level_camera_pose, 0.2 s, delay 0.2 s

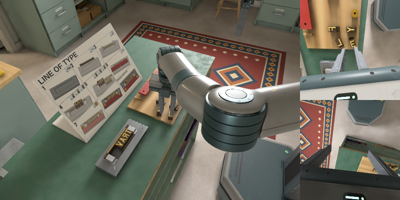R 375 509 888, 0 100 0, -37 0 -93, 128. L 46 688 562, -1 100 0, 95 1 -31, 29. Camera 1604, -2 74 67, 100 3 0
R594627472500600500463500407128 L512672390499600500595501469029

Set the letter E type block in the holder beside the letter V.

L516674394500600500599500487029
